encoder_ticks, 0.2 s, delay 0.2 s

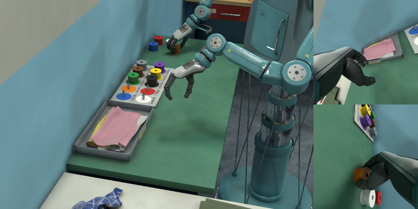R joints 23 96 -89 110 -40 -33 105, 259 -543 28, 9 -40 -91, 98 21 0, 42, tips 15 16 125, 21 73 125, 4 72 125. L joints 47 24 -53 99 13 -77 51, 554 108 148, 13 0 -99, -99 5 -13, 50, tips 15 -15 124, 21 -79 125, 4 -79 125. Torso joints 390. Base. Camera 1188 1389 917, -34 -80 -49, -92 38 2
2314,3137,1040,3304,1591,1669,3243,42,15,16,125,21,73,125,4,72,125,2578,2317,1440,3172,2201,1172,2629,50,15,-15,124,21,-79,125,4,-79,125,390,0,0,2048

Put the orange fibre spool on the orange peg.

2334,3203,1051,3368,1633,1689,3205,27,16,26,123,20,66,124,4,69,125,2577,2317,1440,3172,2201,1173,2629,50,15,-14,124,21,-79,125,4,-79,125,390,0,0,2048
